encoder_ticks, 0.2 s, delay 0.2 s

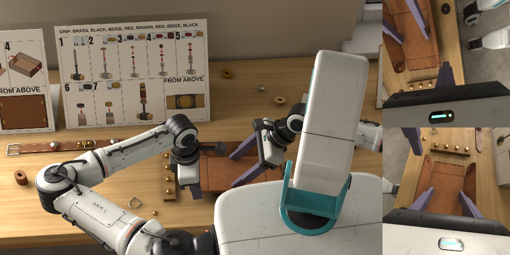R joints 62 27 -78 91 81 -57 -27, 481 36 20, 7 57 -82, 99 -11 0, 82. L joints 81 48 -90 116 86 -80 -29, 395 155 59, -2 -13 -99, -99 11 0, 0. Torso joints 337. Base. Camera -490 271 1407, 63 -7 -77, -14 -99 -2
2757,2359,1163,3083,2968,1400,1740,82,2969,2596,1023,3365,3021,1139,1716,0,337,0,0,2048

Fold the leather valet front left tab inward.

2753,2356,1158,3077,2964,1402,1739,82,2927,2580,1005,3322,2982,1174,1692,0,336,0,0,2048
